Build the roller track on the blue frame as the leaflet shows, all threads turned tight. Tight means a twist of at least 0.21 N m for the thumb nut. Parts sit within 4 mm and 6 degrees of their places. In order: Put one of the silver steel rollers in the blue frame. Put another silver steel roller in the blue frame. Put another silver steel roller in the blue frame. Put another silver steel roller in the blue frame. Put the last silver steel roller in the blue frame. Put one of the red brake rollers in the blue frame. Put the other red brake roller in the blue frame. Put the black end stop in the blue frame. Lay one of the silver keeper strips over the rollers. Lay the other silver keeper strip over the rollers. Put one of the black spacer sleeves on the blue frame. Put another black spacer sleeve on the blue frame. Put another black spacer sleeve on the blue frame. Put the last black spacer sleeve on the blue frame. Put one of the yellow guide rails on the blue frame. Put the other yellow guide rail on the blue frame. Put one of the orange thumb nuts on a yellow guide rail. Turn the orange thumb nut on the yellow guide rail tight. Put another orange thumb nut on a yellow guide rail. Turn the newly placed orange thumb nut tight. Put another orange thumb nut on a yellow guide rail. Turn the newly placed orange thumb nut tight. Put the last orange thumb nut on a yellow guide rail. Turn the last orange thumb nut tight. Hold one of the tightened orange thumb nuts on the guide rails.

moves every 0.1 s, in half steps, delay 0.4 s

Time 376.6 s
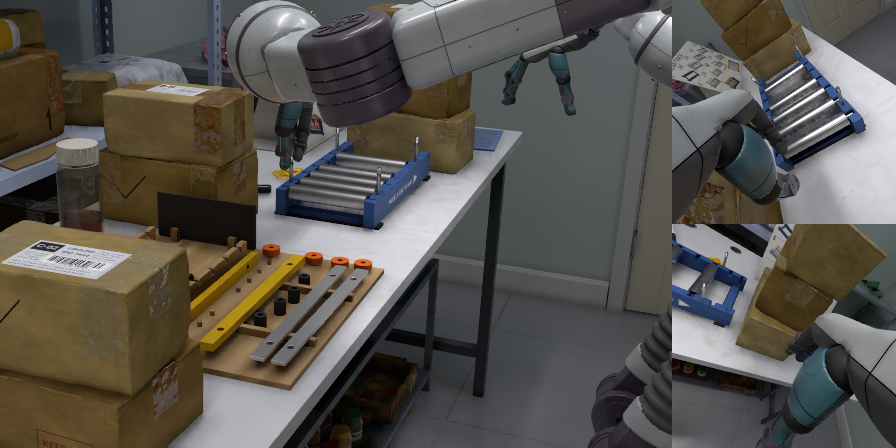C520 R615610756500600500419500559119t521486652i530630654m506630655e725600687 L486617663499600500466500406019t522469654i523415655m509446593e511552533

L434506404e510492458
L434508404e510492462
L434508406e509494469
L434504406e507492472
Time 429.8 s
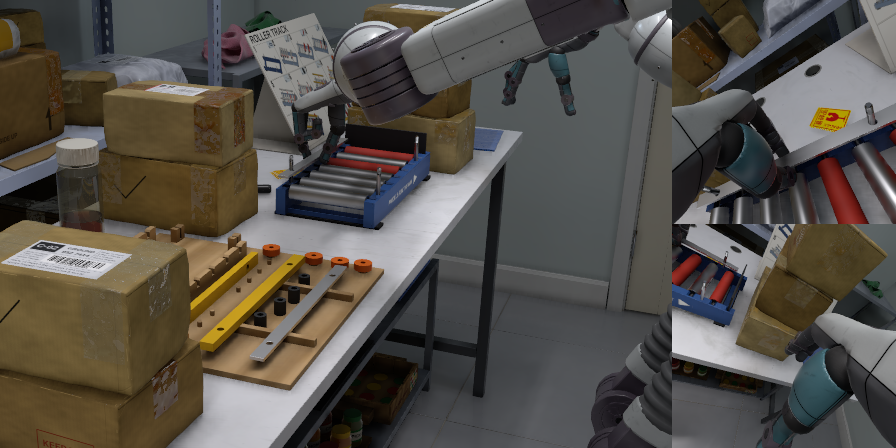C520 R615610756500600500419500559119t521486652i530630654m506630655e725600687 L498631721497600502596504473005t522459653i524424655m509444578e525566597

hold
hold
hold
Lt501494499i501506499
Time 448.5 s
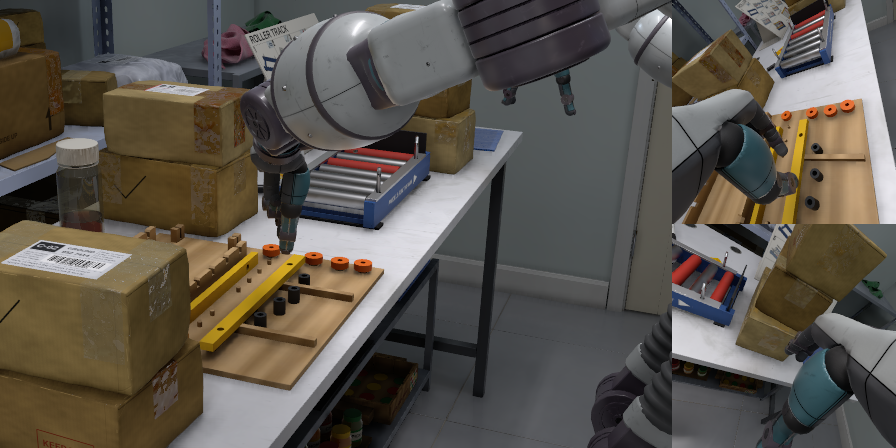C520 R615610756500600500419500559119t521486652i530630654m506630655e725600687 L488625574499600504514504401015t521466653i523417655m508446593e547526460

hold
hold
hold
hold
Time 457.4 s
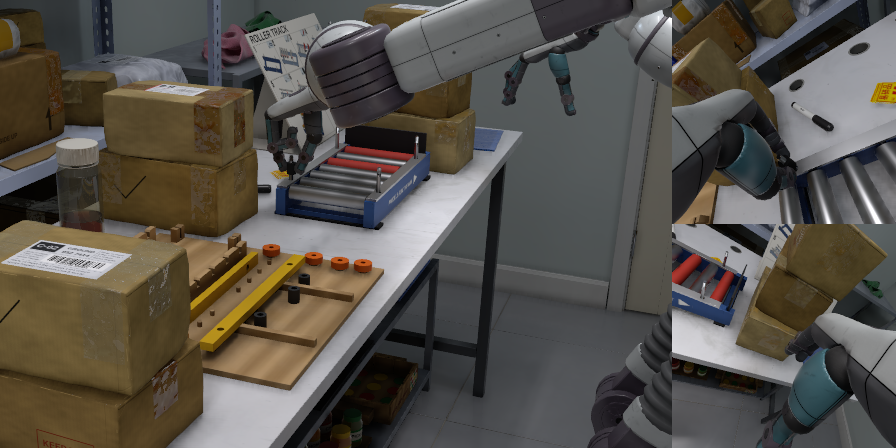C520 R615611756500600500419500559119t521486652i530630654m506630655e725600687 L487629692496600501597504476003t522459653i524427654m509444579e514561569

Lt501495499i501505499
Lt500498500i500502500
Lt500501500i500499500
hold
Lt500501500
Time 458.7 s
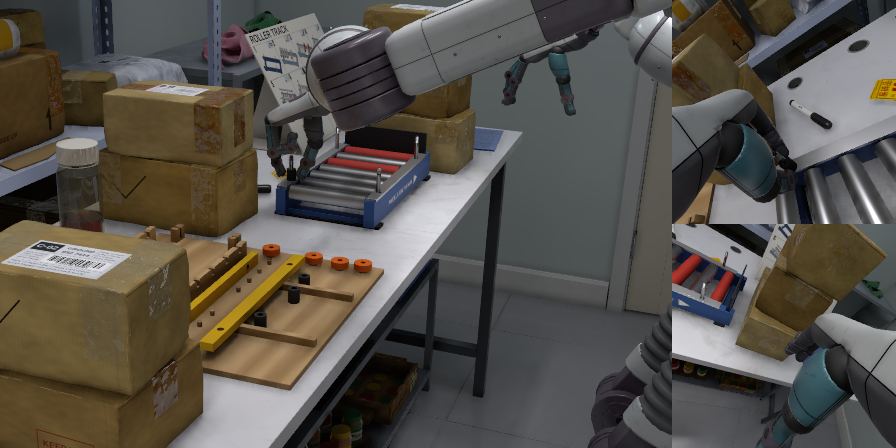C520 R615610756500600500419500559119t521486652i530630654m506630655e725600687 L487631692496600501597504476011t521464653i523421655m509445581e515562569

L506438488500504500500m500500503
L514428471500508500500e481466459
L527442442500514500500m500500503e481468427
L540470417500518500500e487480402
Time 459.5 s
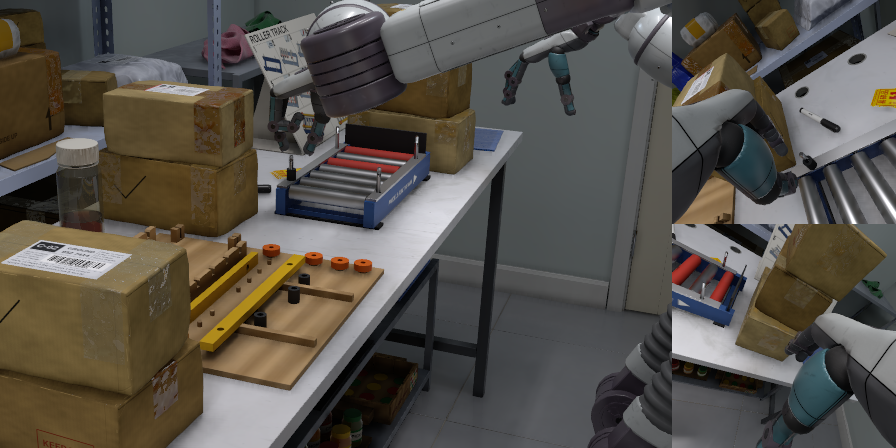C520 R615610757500600500419500559119t521486652i530630654m506630655e725600687 L490616684495600502595505469014t521466653i523418655m509446592e511556561

L506510386499530497500e521472365
L497508386501530498500e527464363
L491506385501532498500e534458367
L489506385501532498500e540454372
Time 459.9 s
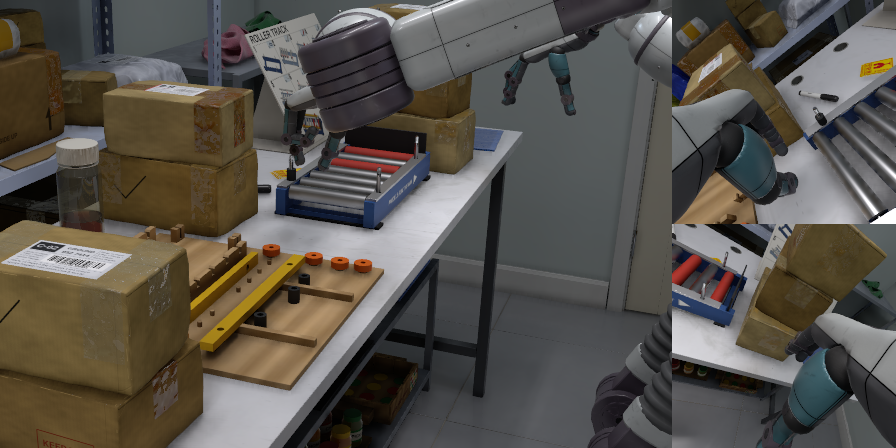C520 R615610756500600500419500559119t521486652i530630654m506630655e725600687 L498618660496600502587505450014t521466653i523418655m509446593e512553529

L486504385499532497500e545450380
L485504387501530498500e548448388
L487504388501530498500e551446396
L491506385501530498500e555448405
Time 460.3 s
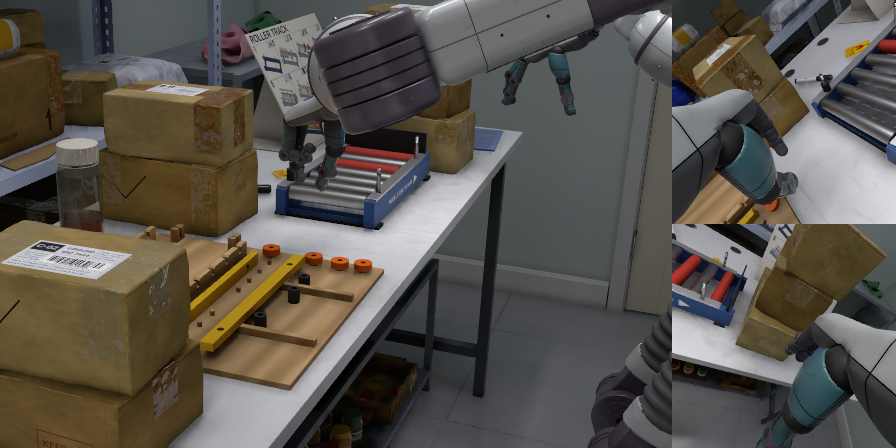C520 R615610756500600500419500559119t521486652i530630654m506630655e725600687 L497619640496600503576505435014t521466653i523418655m509446593e517548509

L486500385501530498500e555442414
L486504385499528497500e555444423
L487512388499524497500e552450432
L487516393500522500500e550458442
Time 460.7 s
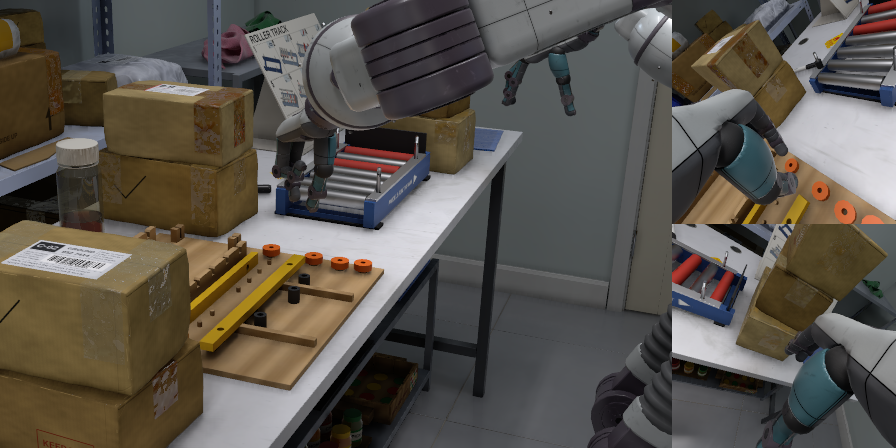C520 R615611756500600500419500559119t521486652i530630654m506630655e725601687 L494620617497600504560505420014t521466653i523418655m509446593e526538486

L488540404500520500500
L490560423501518498500
L492566453499512497500
L495556479
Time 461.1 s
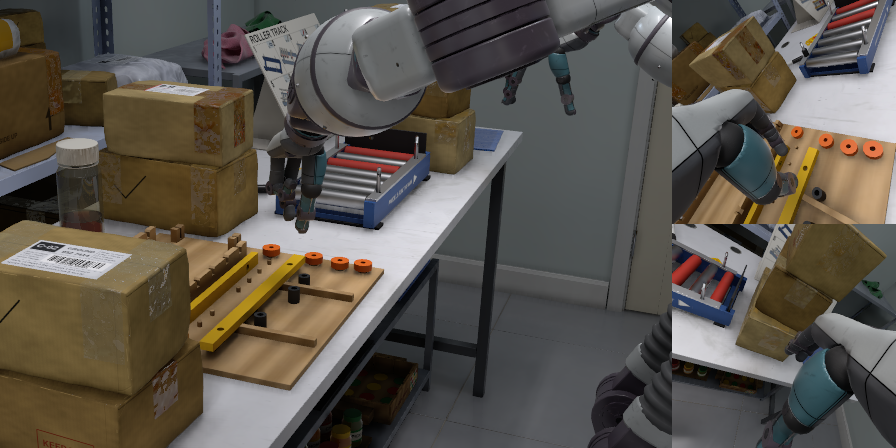C520 R615610756500600500419500559119t521486652i530630654m506630655e725600687 L492622592498600504542505409014t521466653i523418655m509446593e540525466

L500532496
L501512498
hold
hold
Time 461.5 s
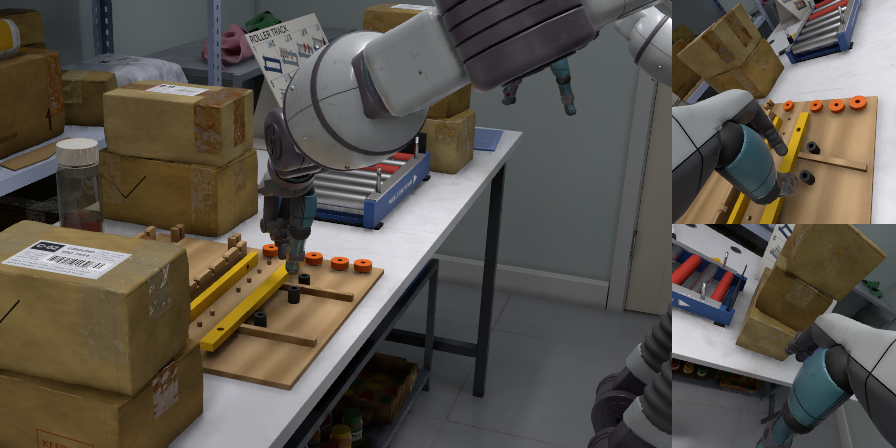C520 R615610756500600500419500559119t521486652i530630654m506630655e725601687 L490634581499600504534504406014t521466653i523418655m509446593e543526464

L507518499i500501500
L512534499t500498500i500503499m500500499
L512540499t501495499i501506498m500500497
L504528500t500501500i500501500m499500500
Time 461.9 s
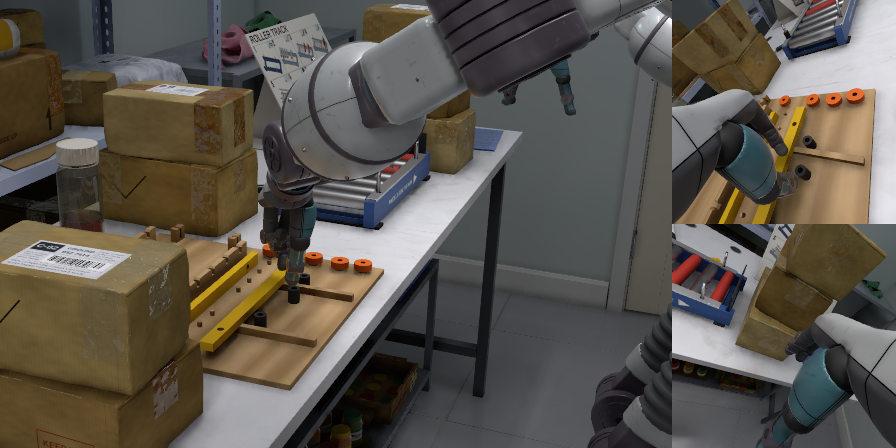C520 R615610756500600500419500559119t521486652i530630654m506630655e725601687 L490635581499600504534504406014t521466653i523418655m509446593e542526464

L502524501t500498500i500502500m499500500
L500522500499500502500t500496500i500504500m500500497e494506508
Lt501494499i501506499e495500506
L499504502t500502501i500496501m500500502
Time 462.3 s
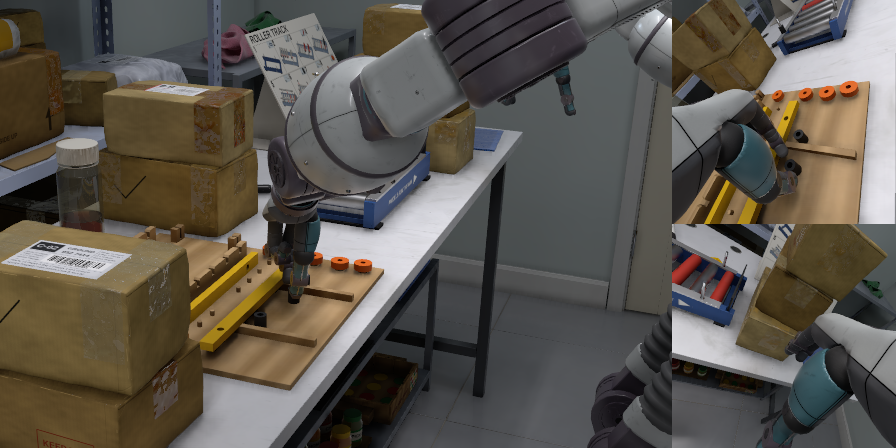C520 R615610756500600500419500559119t521486652i530630654m506630655e725601687 L492641581499600504534504406010t522464652i524422654m509446591e542529465

Li499494501m500500503
Lt499506501i499493501
Lt500501500i500501500m500500501
Lt500496500i501504500m500500501
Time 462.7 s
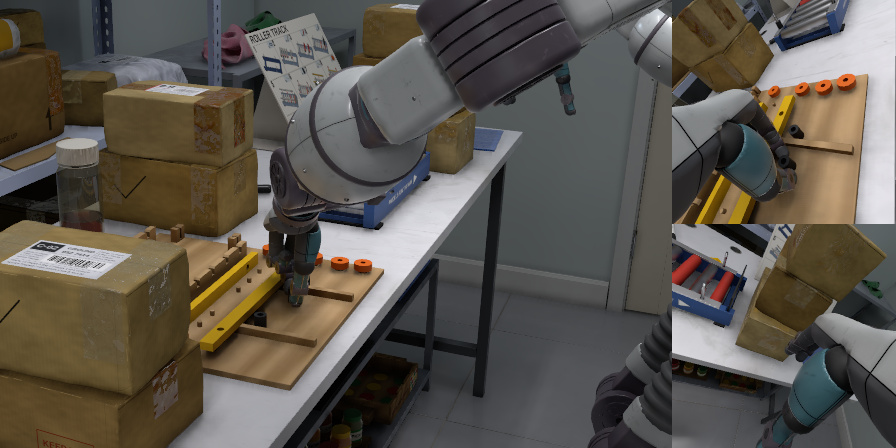C520 R615610756500600500419500559119t521486652i530630654m506630655e725600687 L492644581498600504534504406006t522461652i524424654m509446589e541530467

Lt500496500i500505500
Li500504500
Lt500496500i500504500
Lt500496500i501505500
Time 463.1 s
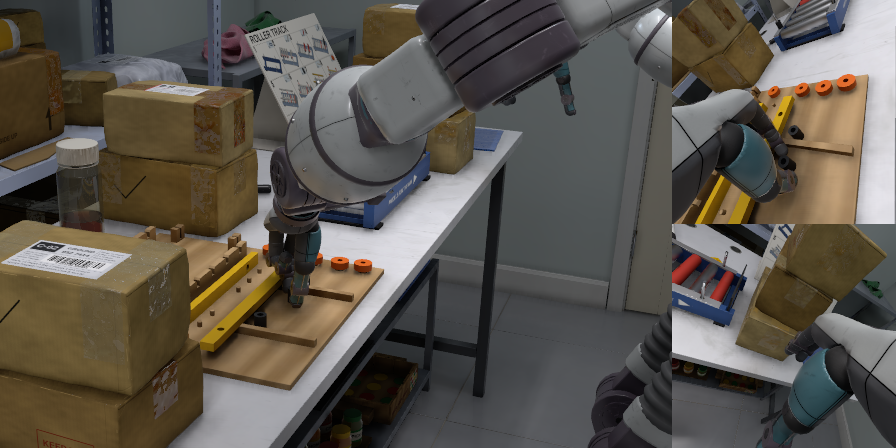C520 R615610756500600500419500559119t521486652i530630654m506630655e725600687 L492644581498600504534504406010t522463653i524421655m509446593e541530467

Li500502500
Lt500497499i500503499m500500499
Lt501494498i501506498m500500497
Lt500492497i501508497m500501496
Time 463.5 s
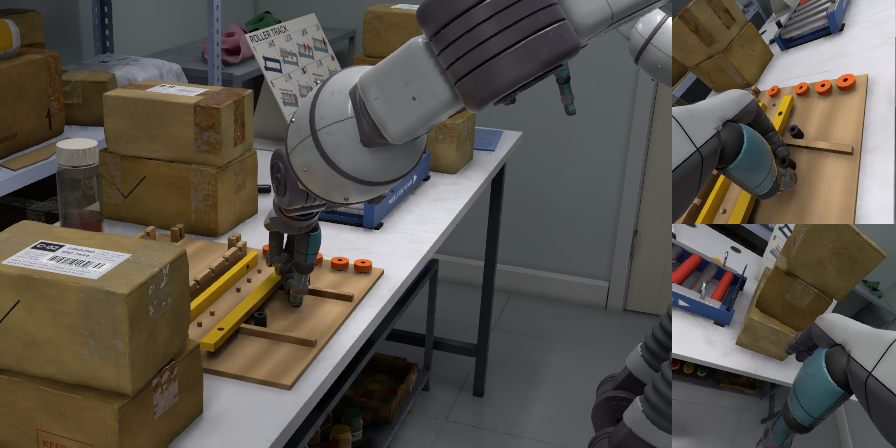C520 R615610756500600500419500559119t521486652i530630654m506630655e725600687 L492644581498600503534504406005t522461654i524425655m509446593e541530467

L498500499t501492498i501507498m500500496
L498488499t500491498i501507498m500500496
L500474500t501493499i501506499m500500496
L500460500t500496499i500504499m500500496
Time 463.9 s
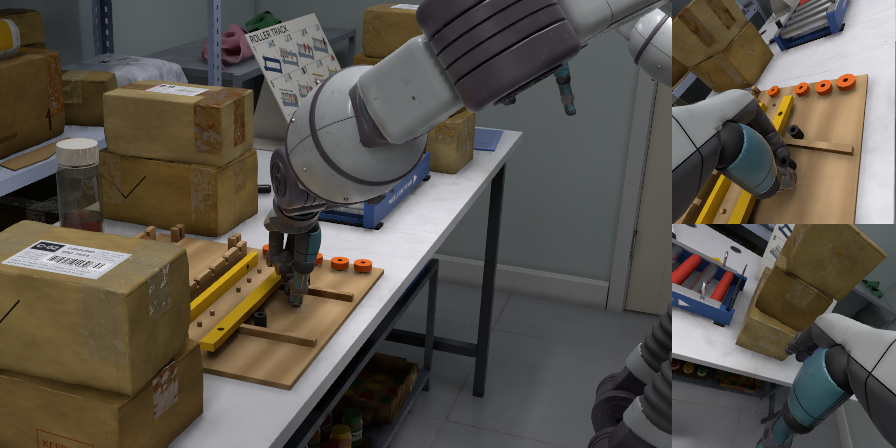C520 R615610756500600500419500559119t521486652i530630654m506630655e725600687 L492644581499600503534504406004t522460653i524426655m509446591e541530467

L502452501i501503499m500500496
L501432503500498500500m500499497
L501410507501494498500t501496499m500499499
L502400528501490498500i500504499m500500501e509470487
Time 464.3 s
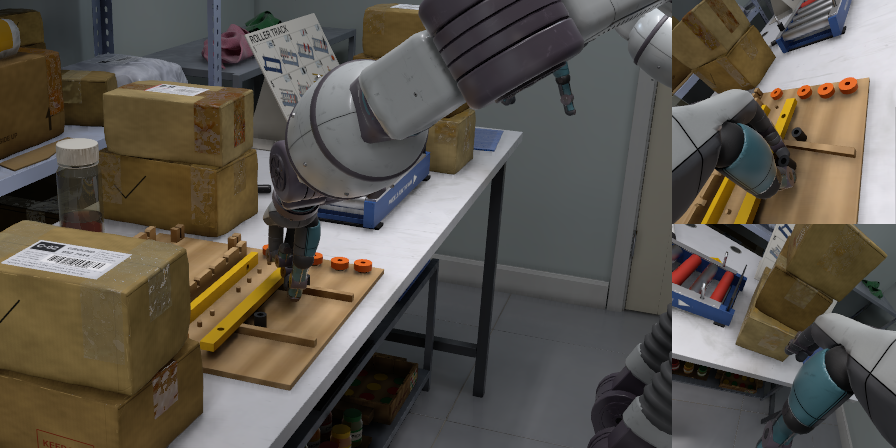C520 R615610756500600500419500559119t521486652i530630654m506630655e725600687 L492641581498600504534504406003t521459653i524426655m509446586e542529466

L505410552500488500500e487478507
L508438587500486500500t501496499i500505499e460496534
L508468607500486500500t501495499i501506499m500500499
L509490619500484500500t501494498i501506498m500499498
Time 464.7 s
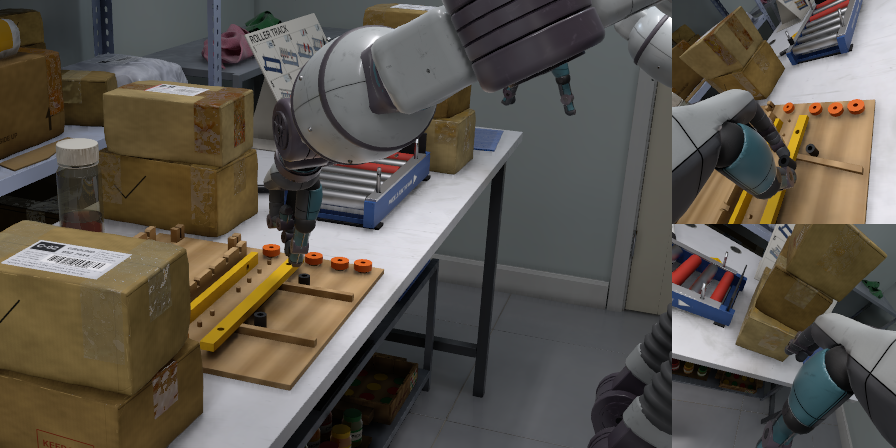C520 R615610756500600500419500559119t521486652i530630654m506630655e725600687 L492626582498600504537504407004t521459653i524425655m509445583e545525462

L509498619500484500500t501493498i501507498m500499497
L511498620500482500500t501492498i501507498m500499497e432540589
L511496620500482500500i501508498m500500497e435540597
L511498620499482502500e439542602
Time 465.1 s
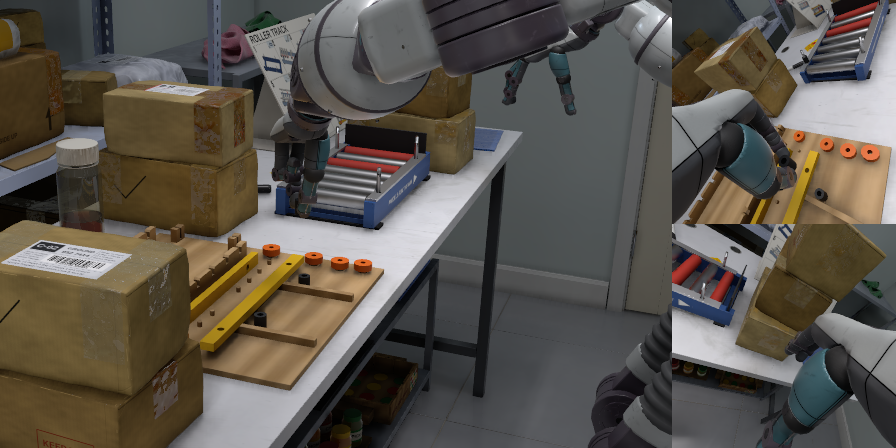C520 R615610756500600500419500559119t521486652i530630654m506630655e725600687 L494614599498600504546504411004t522460653i524426655m509446584e539523467

L511500620501482503500m500500498e445544609
L511500620501480503500e449542613
L511498620500480500500e455540620
L511496620500480500500e459536625
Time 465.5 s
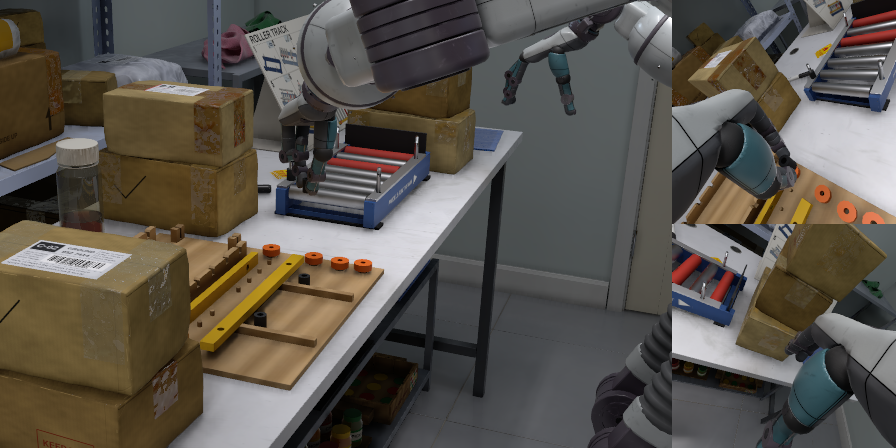C520 R615610756500600500419500559119t521486652i530630654m506630655e725600687 L496614624499600503557503418004t522459653i524426655m509445580e525531485

L513500621499480502500e466534629
L512500618501480503500e474532630
L511498620501480503500e480528631
L512500618499480502500e488526635
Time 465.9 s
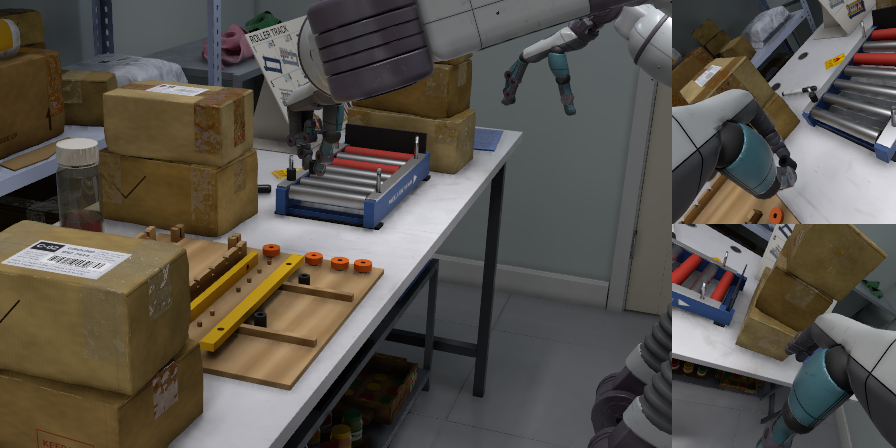C520 R615610756500600500419500559119t521486652i530630654m506630655e725600687 L498613648498600503567503426004t522459653i524426655m509444579e514540508

L511500620499482502500e496522637
L509496619499482502500e503516636
L511498620502482501500e510514635
L514500619502482501500e517512634
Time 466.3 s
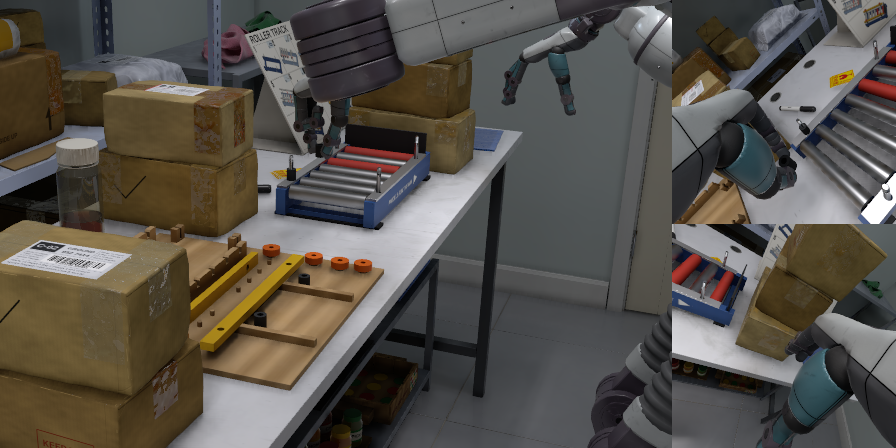C520 R615610756500600500419500559119t521486652i530630654m506630655e725600687 L501613675497600503579504438004t522459653i524426655m509444579e508547542

L511500620501482503500e524510633
L509498619499484502500e531506633
L511500620499484502500e537502631
L509498619501486503500e545498628
